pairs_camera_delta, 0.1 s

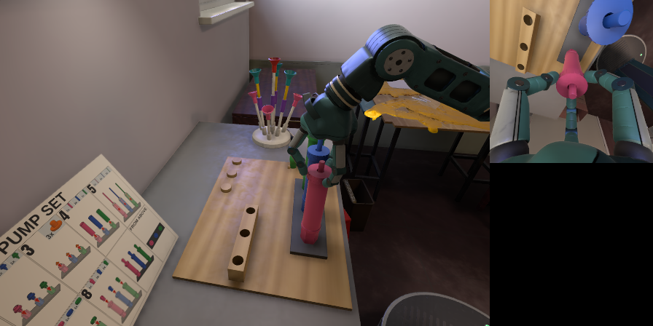R 154 17 538, 2 82 57, 96 14 -24, 45, tips 0 -31 152, 28 16 152, -26 15 152. Base. Camera 549, -2 -83 -56

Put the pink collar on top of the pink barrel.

position x=+0 y=+4 z=+4 rotation rx=-0.2 ry=-0.6 rz=-1.0 grip=-15 thumb thumb_x=+0 thumb_y=+8 thumb_z=-3 index index_x=-10 index_y=-9 index_z=-4 middle middle_x=+9 middle_y=-4 middle_z=-3 | base forward=+0 left=+0 turn_left=+0.0
